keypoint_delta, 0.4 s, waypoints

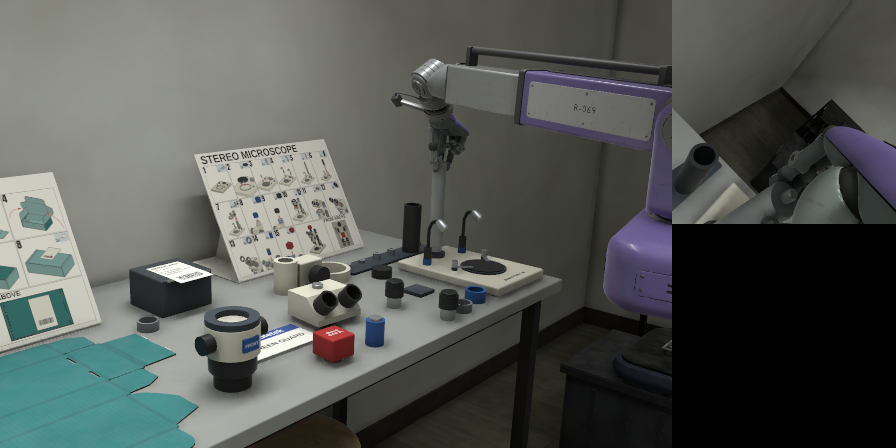R 250 286 1723, -1 100 0, 56 1 83, 25, tips 16 27 122, 25 66 123, 6 66 122, -8 28 66, -17 31 57. Base. Camera 530, 1 24 97, 100 -3 0

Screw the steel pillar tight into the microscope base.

R497500499498501534510500468t500502500i499499500m500500500r500500499l500500500 B500500500
